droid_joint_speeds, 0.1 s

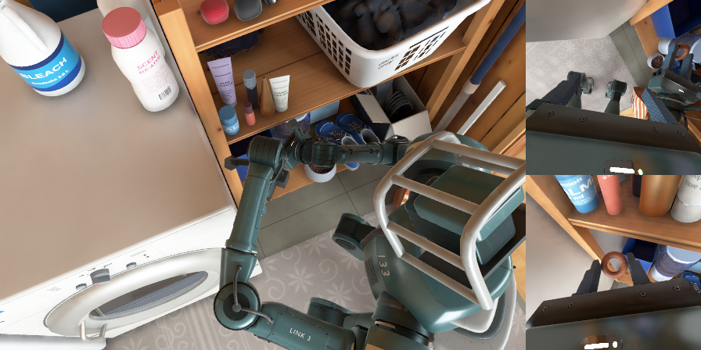R joints 13 25 -22 130 -4 -88 42, 487 -227 693, 79 -15 -59, -21 -98 -3, 46. L joints 99 5 -81 86 -81 100 -97, 413 -56 823, 0 0 -100, 0 -100 0, 110. Torso joints 145. Camera 228 261 1778, 21 -33 -92, -92 -38 -7

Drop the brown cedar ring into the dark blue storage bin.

[0.00, -0.01, 0.01, 0.00, 0.00, 0.00, -0.01, 0.64, 0.02, 0.00, -0.01, 0.00, 0.02, -0.01, 0.00, 0.00, -0.085]
